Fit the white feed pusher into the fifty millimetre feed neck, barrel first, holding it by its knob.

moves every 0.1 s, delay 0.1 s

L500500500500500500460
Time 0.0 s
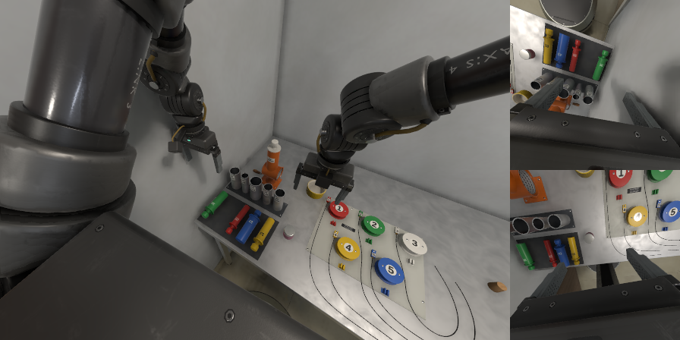C548 R545606324500600500590500456110e575495283 L459600348500600500410500544110e483482315

L503500501500501500460
L507500504500504499460e508504500
L516501509501508499500e516510500
L524501515501513498467e517511500
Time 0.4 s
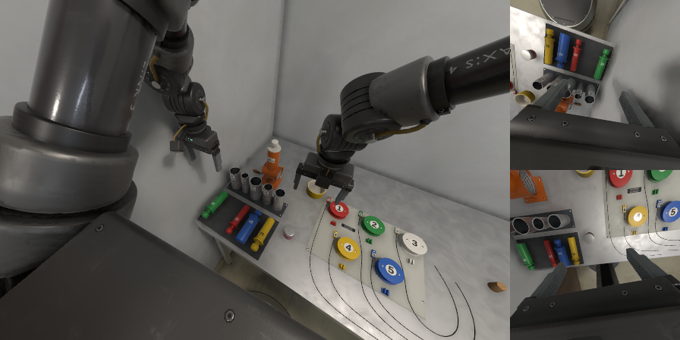C548 R545606324500600500590500456110e575495283 L462600350501600500413501549080e487484315

L530502519501517497500
L531502522501519497500
L531502523501520497500
L529501524501520497500
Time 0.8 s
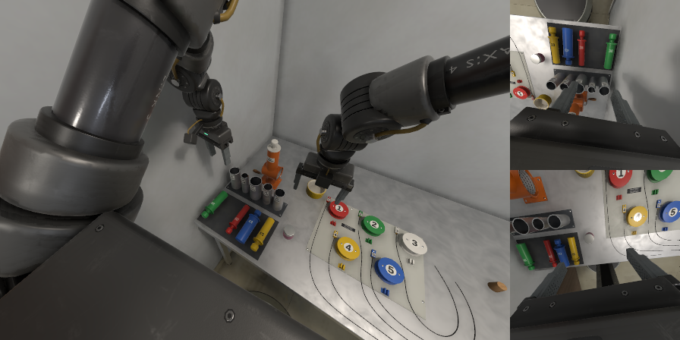C548 R545606324500600500590500456110e575495283 L473601357504600501425502567062e490486315

L528502524502520496500
L527502524502520496500
L527502523502521496500
L527501524501521496500
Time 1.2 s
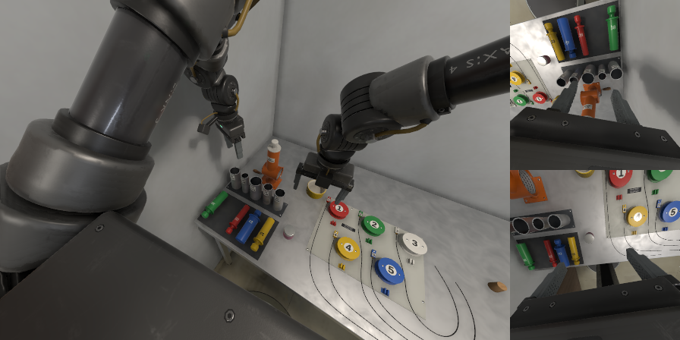C548 R545606324500600500590500456110e575495283 L484602367509600501447504585062e492490319

L528502523501521496500e504515513
L527501524502520497500e505516513
L528502524502520497500e505518513
L528501524502520496500e504521515
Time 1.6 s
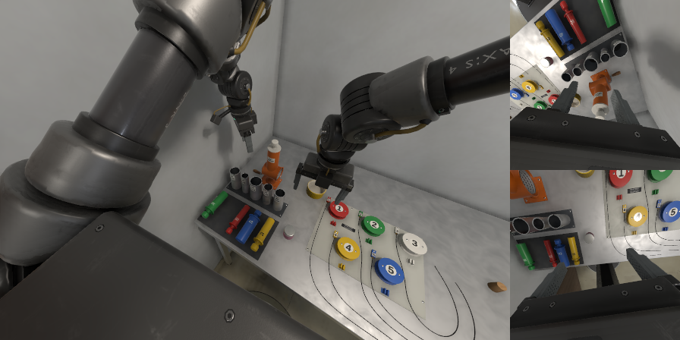C548 R545606324500600500590500456110e575495283 L497602378514599499478504597062e493498325

L527502523502520496500e507526515
L526501524502520496500e507528516
L527502523501521497500e504531519
L528502524501521497500e499531521
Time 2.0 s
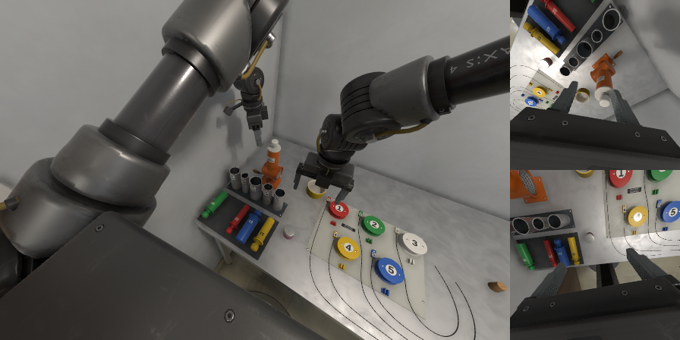C548 R545606324500600500590500456110e575495283 L508603387518598496507503600062e496509332

L526503522501519496500e493530522
L524502521501518496500e486527523
L519501516501514497500e485520519
L513500511501510498500
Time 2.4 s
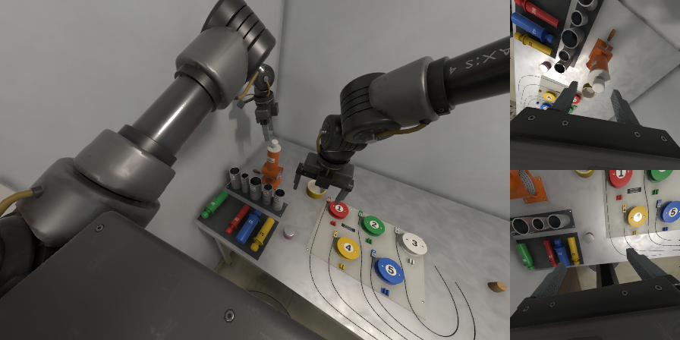C548 R545606323500600500590500456110e575495282 L517604395520598492531501595062e491520341

L507500506
L503500502501502499500
hold
hold
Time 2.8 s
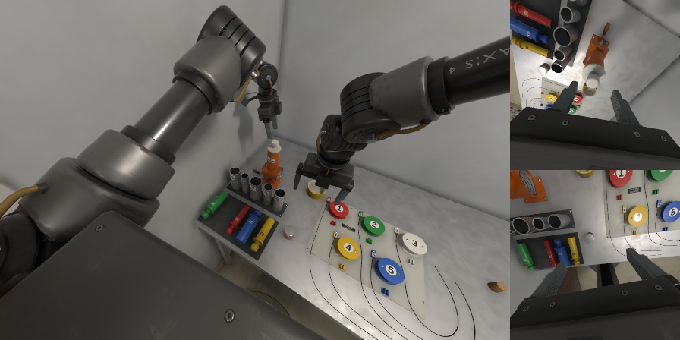C548 R545606324500600500590500456110e575495283 L519604397521598492536500593062e490522343

hold
L500504499500500500484
L501509498
L504518496
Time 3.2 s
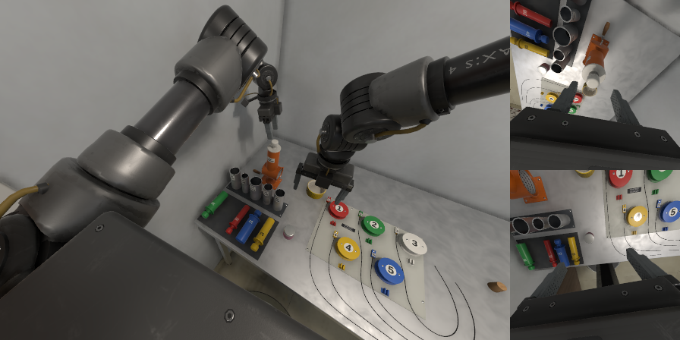C548 R545606324500600500590500456110e575495283 L519605397521598492536500593056e490522343

L505524495
L505527496
L505524497
L504519498e507515500
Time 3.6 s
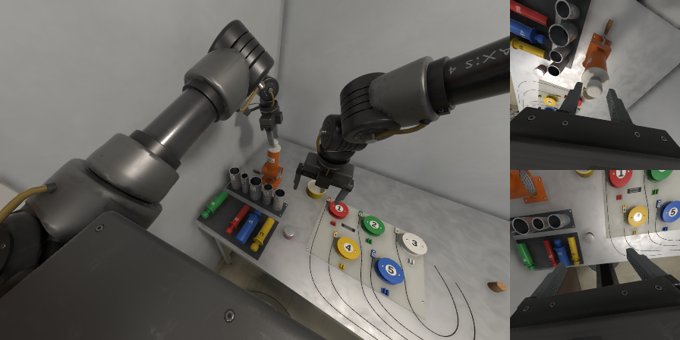C548 R545606324500600500590500456110e575495283 L521614395521598492536500593046e493526342

L503513499e505513501
L502507499e504509500
Le501501500
hold
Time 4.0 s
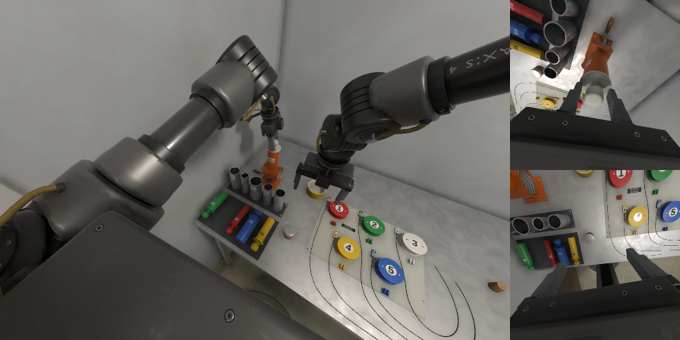C548 R545606324500600500590500456110e575495283 L522619395521598492536500593046e496531342

L499499500500500499460
L499500500500500499460
L500500500500500500460
L501500500500500500465
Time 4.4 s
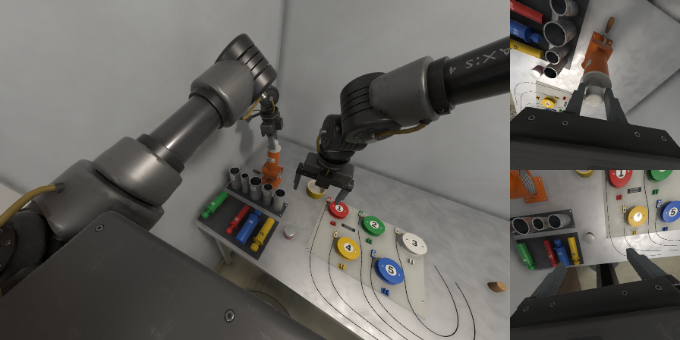C548 R545606324500600500590500456110e575495283 L522619395522597492536500593029e495531342

hold
hold
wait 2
L500494499
L500486499
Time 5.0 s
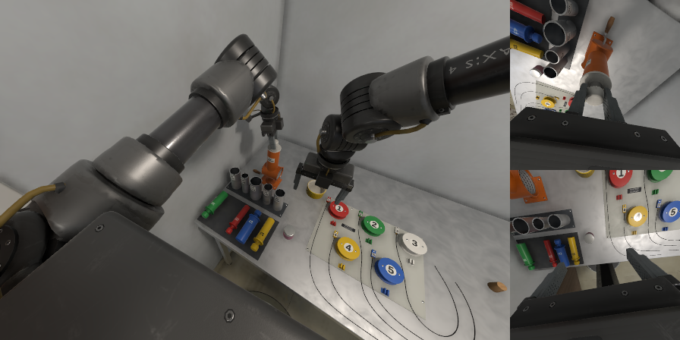C548 R545606324500600500590500456110e575495283 L522619394521597492536500593029e495530342

L500473500
L500463500
L500456500
L500455500
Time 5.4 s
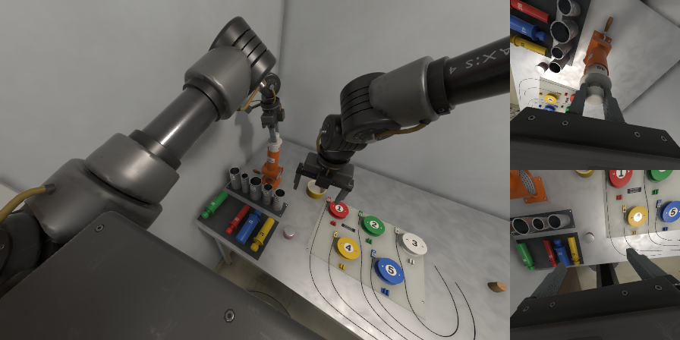C548 R545606324500600500590500456110e575495283 L522608395521597492536500593029e494525341

L499455500
L498456498
L490462488500503500500
L481471477500506500500e504466479
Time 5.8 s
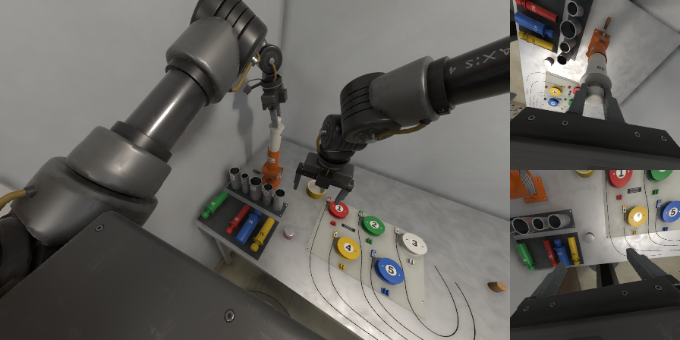C548 R545606323500600500590500456110e575495282 L521588393521597492537500593029e490512338

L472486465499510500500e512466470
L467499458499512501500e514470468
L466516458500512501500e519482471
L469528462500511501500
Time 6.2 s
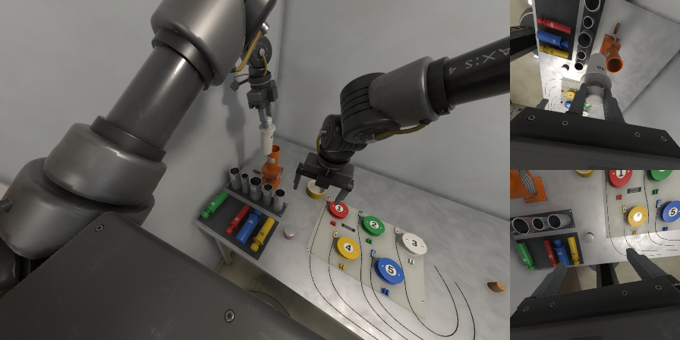C548 R545606324500600500590500456110e575495283 L509587379520597489550499586029e495501327

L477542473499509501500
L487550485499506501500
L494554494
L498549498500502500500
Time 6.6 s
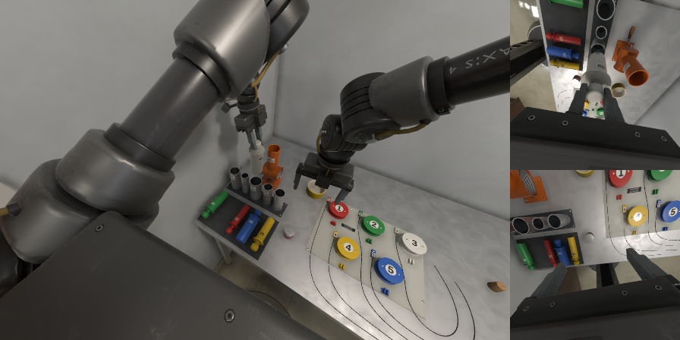C548 R545606324500600500590500456110e575495283 L502605371519597486558500582015e502509326

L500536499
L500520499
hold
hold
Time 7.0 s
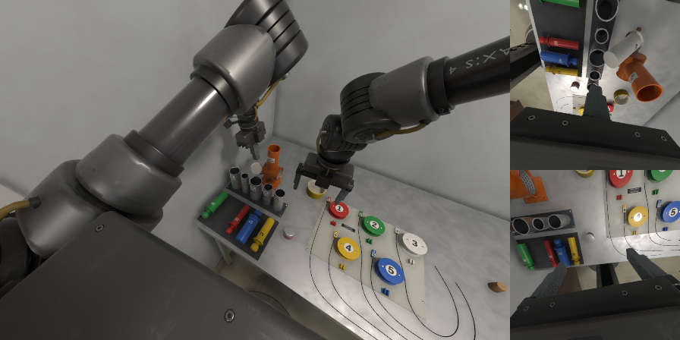C548 R545606324500600500590500456110e575495283 L502615370519597486559500581000e504515329

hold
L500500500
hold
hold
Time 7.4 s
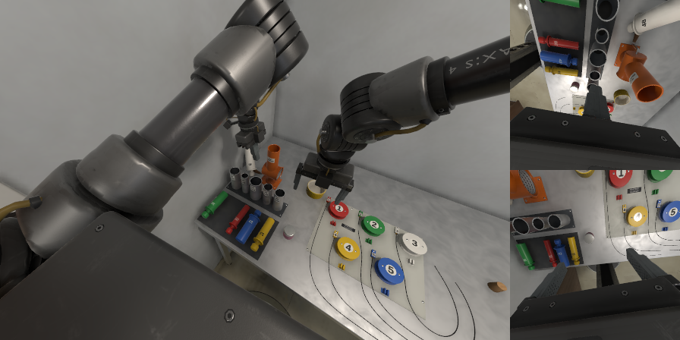C548 R545606324500600500590500456110e575495283 L502615370519597486559500581000e504516329

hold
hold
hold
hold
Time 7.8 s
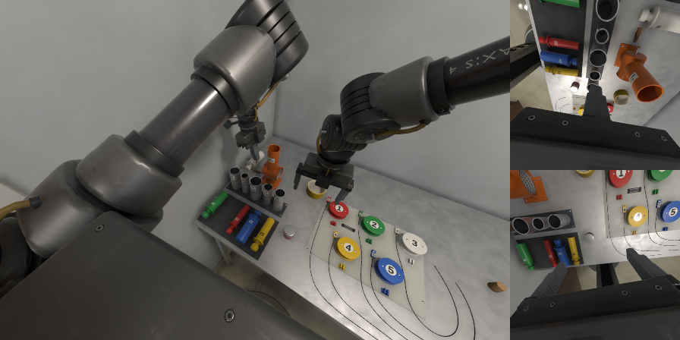C548 R545606324500600500590500456110e575495283 L502615370519597486559500581000e504516329

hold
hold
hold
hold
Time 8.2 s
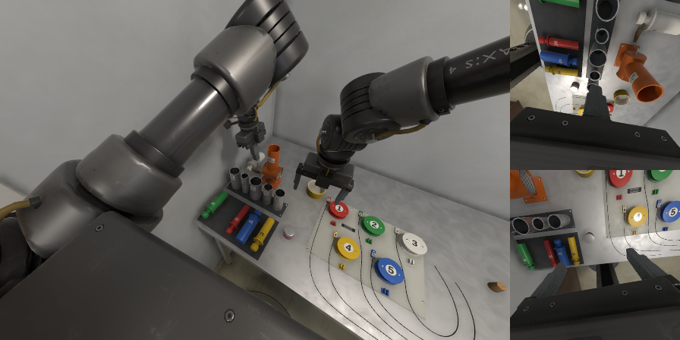C548 R545606324500600500590500456110e575495283 L502615370519597486559500581000e504516329

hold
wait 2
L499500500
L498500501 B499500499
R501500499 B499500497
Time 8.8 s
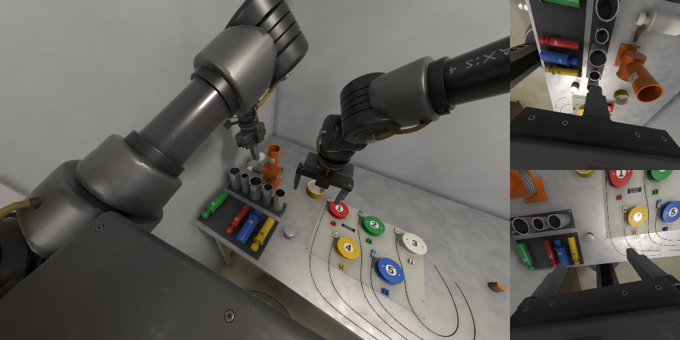C548 R545606324500600500590500456110e575495283 L502615370519597486559500581000e504516329

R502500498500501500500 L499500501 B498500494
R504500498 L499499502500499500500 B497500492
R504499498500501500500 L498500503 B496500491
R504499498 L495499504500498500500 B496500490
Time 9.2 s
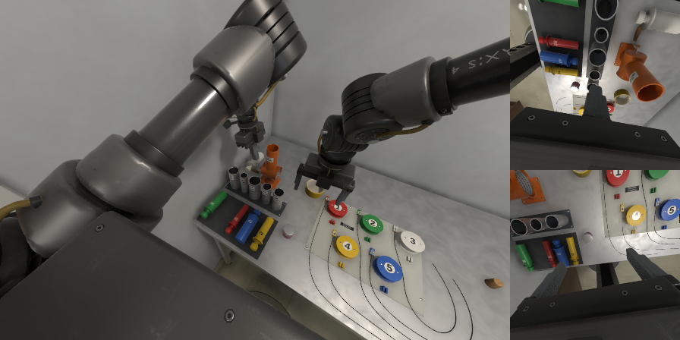C548 R546606323500600500589500455110e576495282 L501615371519597486558500581000e503516330

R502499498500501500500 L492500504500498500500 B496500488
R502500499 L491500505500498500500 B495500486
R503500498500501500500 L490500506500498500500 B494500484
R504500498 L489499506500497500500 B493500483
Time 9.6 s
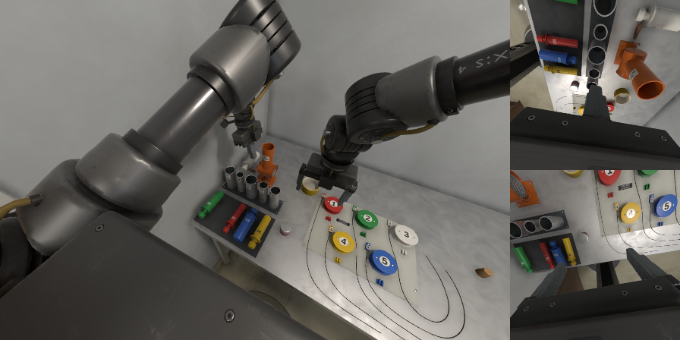C548 R547606323500600500589500454110e577495281 L498615373519597487556500583000e501516332

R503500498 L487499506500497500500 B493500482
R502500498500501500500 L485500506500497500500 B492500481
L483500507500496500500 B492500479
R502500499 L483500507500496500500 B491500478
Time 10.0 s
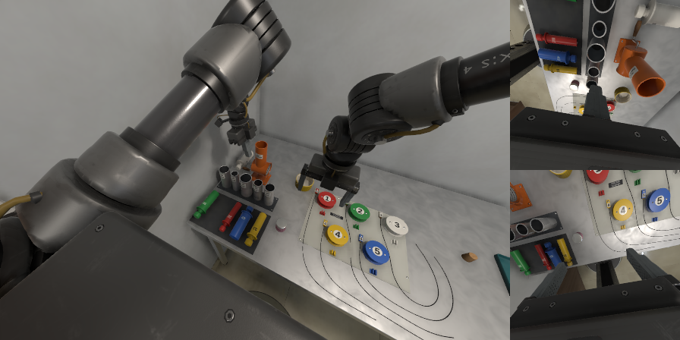C548 R549606322500600500588500453110e578495281 L493615376520597487553500585000e497516335

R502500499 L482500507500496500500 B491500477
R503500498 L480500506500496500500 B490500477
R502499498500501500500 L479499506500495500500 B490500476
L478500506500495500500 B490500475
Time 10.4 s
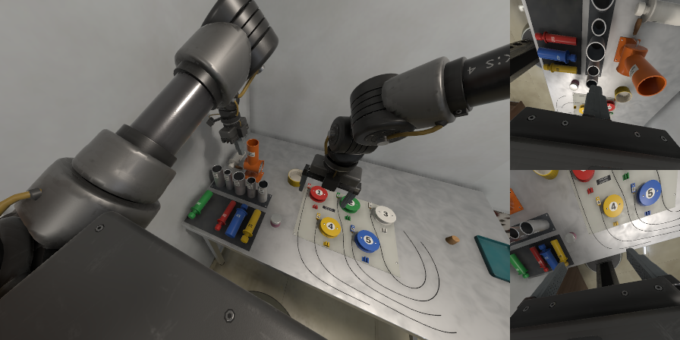C548 R549606322500600500588500453110e578495281 L486615378521597488548500588000e493516338

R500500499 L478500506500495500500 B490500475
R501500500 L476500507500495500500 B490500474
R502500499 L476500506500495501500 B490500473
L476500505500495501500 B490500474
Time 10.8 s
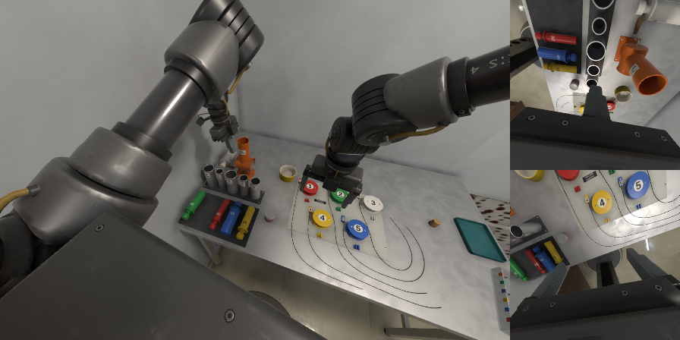C548 R550606321500600500588500452110e580495280 L476615382522597490541500591000e487516342

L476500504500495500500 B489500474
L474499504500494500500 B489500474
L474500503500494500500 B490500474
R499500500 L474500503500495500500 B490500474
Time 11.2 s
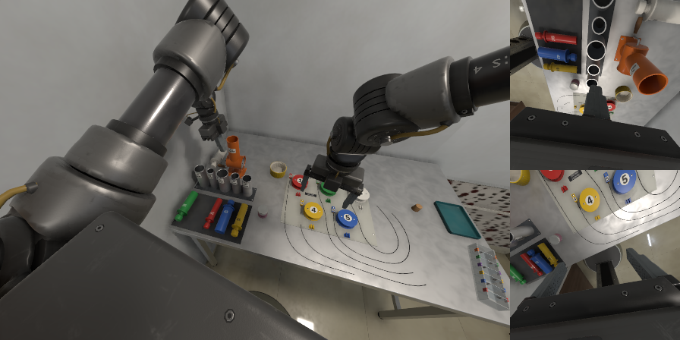C548 R550606321500600500588500452110e580495280 L466615383522597491534501594000e480516345

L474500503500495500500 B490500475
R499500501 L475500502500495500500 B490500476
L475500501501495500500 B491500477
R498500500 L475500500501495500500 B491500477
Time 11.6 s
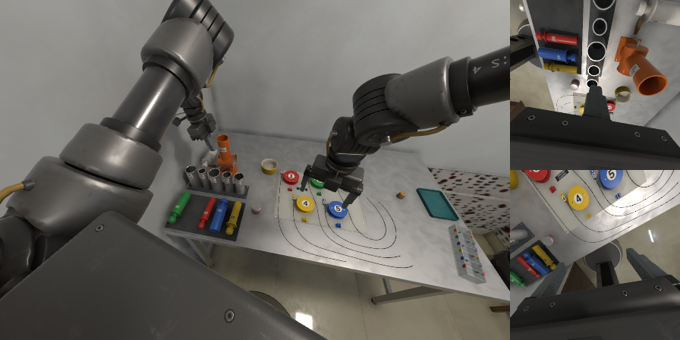C548 R550606321500600500588500452110e579495280 L456615384523597493527501596000e473516348

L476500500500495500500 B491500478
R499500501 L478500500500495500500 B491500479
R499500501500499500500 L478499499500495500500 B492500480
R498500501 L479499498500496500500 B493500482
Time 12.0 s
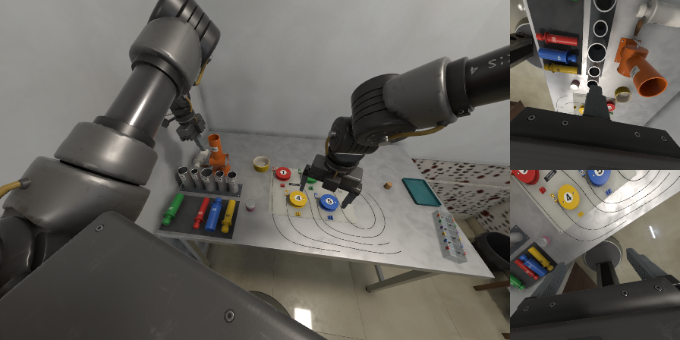C548 R549606321500600500588500452110e579495281 L447615384523597495521500598000e468516350

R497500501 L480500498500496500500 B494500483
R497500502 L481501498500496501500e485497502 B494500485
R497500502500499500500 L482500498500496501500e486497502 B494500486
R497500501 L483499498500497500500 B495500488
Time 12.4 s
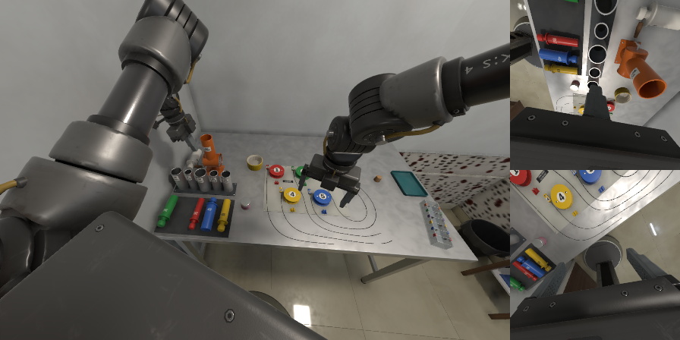C548 R548606322500600500588500453110e578495281 L438615384523597496515500599000e461515351

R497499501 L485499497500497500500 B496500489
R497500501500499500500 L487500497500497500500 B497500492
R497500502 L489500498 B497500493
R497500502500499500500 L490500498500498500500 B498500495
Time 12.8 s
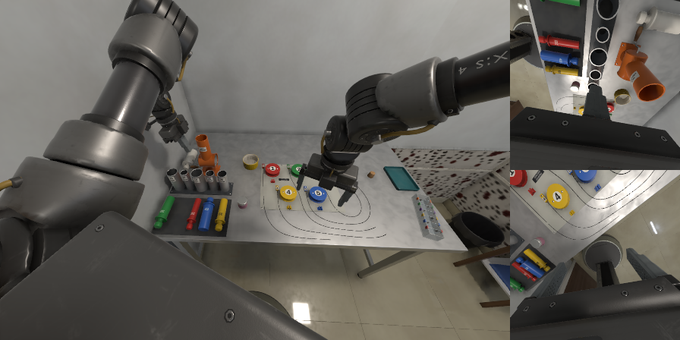C548 R547606323500600500589500454110e577495282 L433615383523597497511500599000e458515352

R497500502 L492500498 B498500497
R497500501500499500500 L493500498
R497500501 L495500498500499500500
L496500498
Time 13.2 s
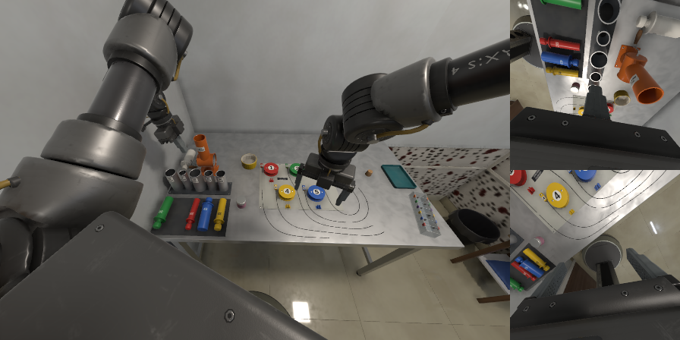C548 R546607323500600500589500455110e576496283 L430615382523597498509500600000e455515352

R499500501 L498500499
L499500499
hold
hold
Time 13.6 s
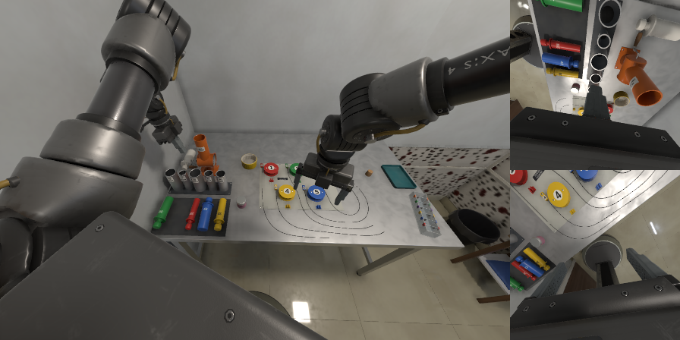C548 R545606324500600500590500456110e575496283 L428615381523597498508500600000e454515352

hold
L499500501500502501540
L498500502501505502500
L497499503502509503500
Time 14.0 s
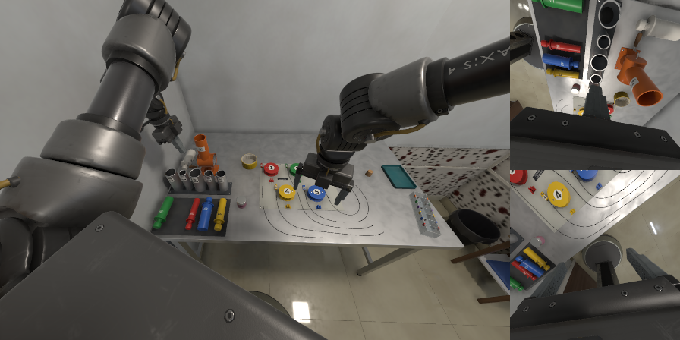C548 R545606324500600500590500456110e575496283 L428616382522598498511500599000e455515352

L496499505503513505500
L494499506503517506500
L493499507503519507500
L493499507503519507500
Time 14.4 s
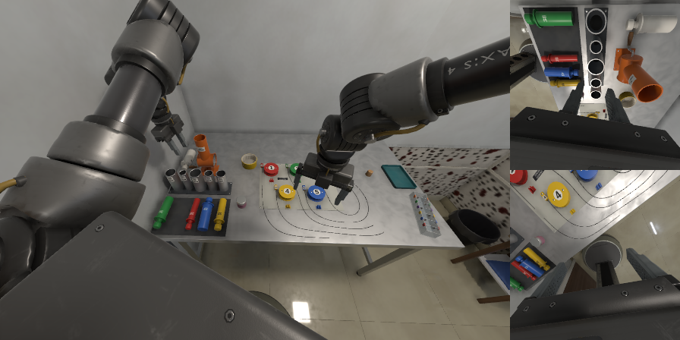C548 R545606324500600500590500456110e575496283 L426615384514599498532498595040e459517352

L494499508504518507500
L493499507504519507500
L493499507504519507500
L493498508504519507500
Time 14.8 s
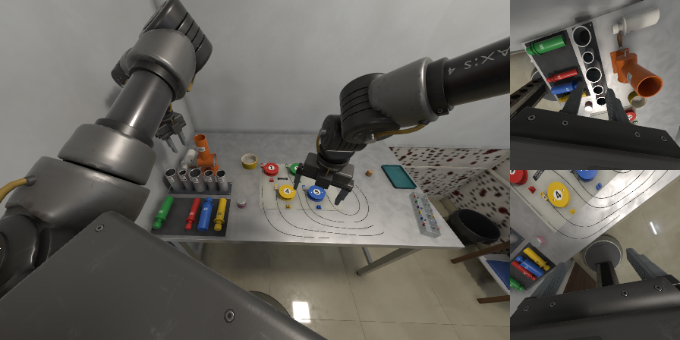C548 R545606324500600500590500456110e575496283 L423615387504600500556497583040e465520352

L493499508504518507500
L492499510504519507500
L491500511503519507500
L490500514503519507500
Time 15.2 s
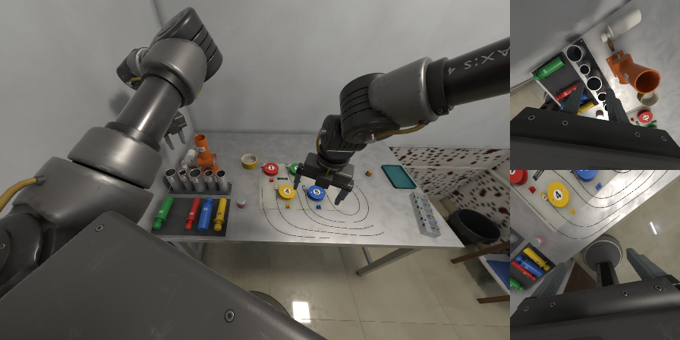C548 R545606324500600500590500456110e575496283 L420614391496600505574499567040e468523352

L488501517504519507500
L485502520504518507500
L483503522504519507500
L482503524504519507500
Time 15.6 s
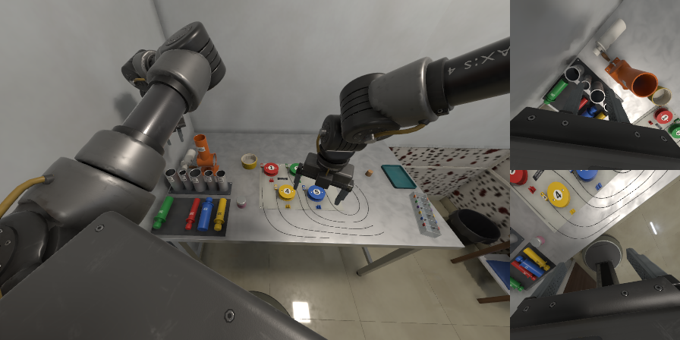C548 R545606324500600500590500456110e575496283 L415615398489599511589505546040e469527353

L482503525504519507500
L482503525504519507500
L483505524504518507500
L484514522504517507500
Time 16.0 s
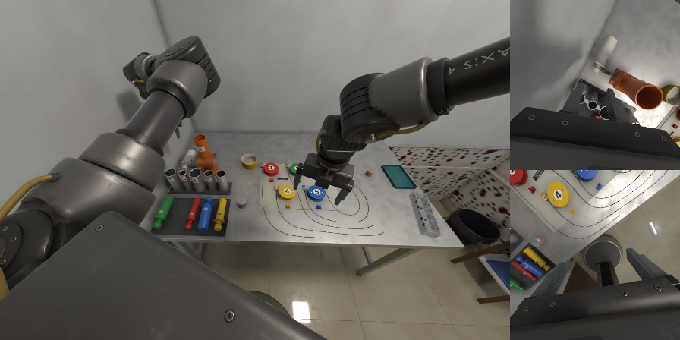C548 R545606324500600500590500456110e575496283 L408616408484597520597512521040e466533356

L486525519503515506500
L491536513502511504500
L495543507502507502500
L499546501502504501500
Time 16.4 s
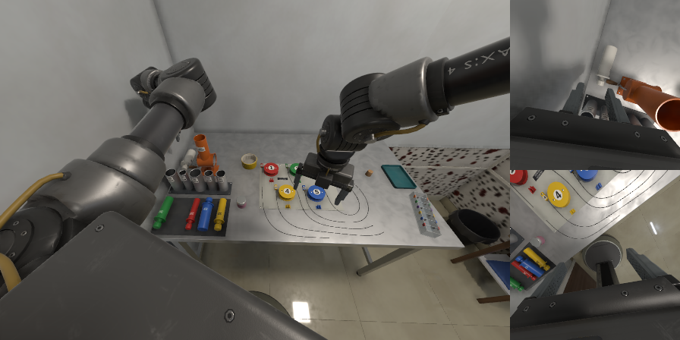C548 R545606324500600500590500456110e575496283 L403630415481595527598519502040e461546359

L500546499
L500545499501502501500
L499545500501502501500
L499544500501502501500
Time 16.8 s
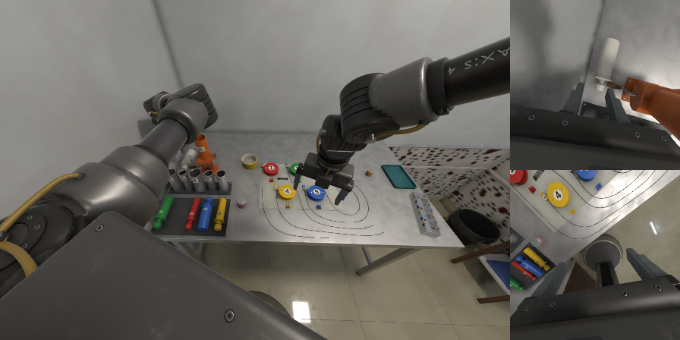C548 R545606324500600500590500456110e575496283 L403649415481594529598520499040e460560359

L498542500501502501500e491527499
L499533500e493520498
L500521500500501500500
L501510499
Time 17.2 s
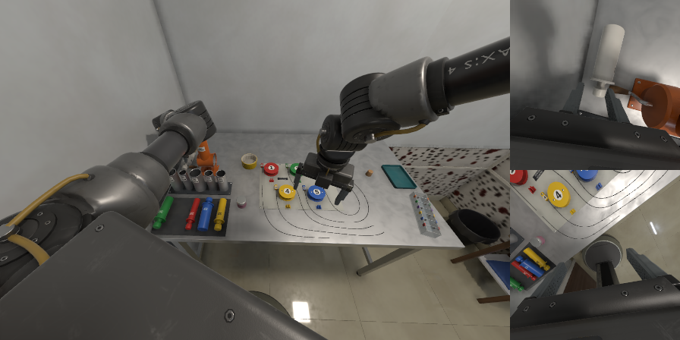C548 R545606324500600500590500456110e575496283 L402662415481594529598521497040e457569358

hold
hold
L500499500
hold
hold
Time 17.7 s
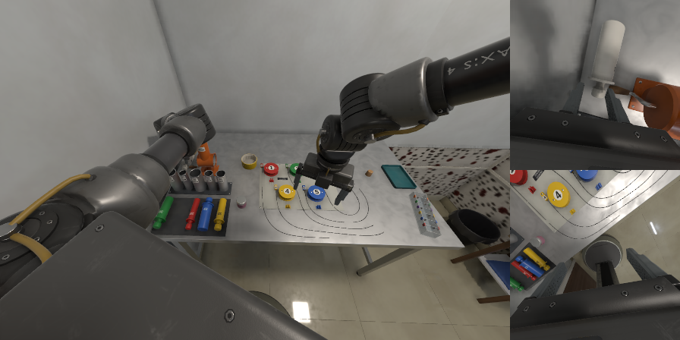C548 R545607324500600500590500456110e575496283 L402663415481594529598521497040e456570358

hold
L500501499
L500502499500500501500
L501503498
L501503499
L501504498500500501500
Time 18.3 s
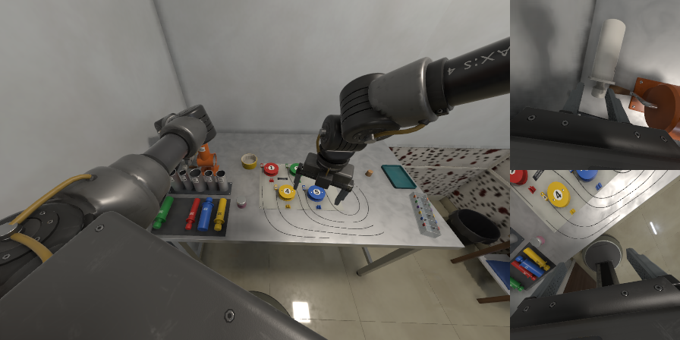C548 R545607324500600500590500456110e575496283 L402664414480594529598521497040e457570358

L500505498
L501505497499500502500
L501505498
L502505498499501501500
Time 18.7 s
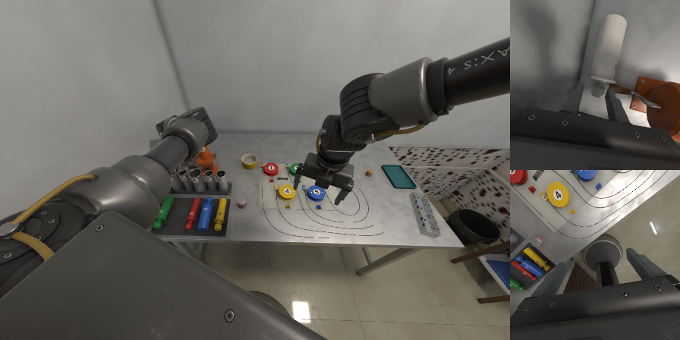C548 R545607324500600500590500456110e575496283 L402666414479593529597523497040e458572357

L501505497499501501500
L501505497499500502500
L501505497
L501505498500500501500
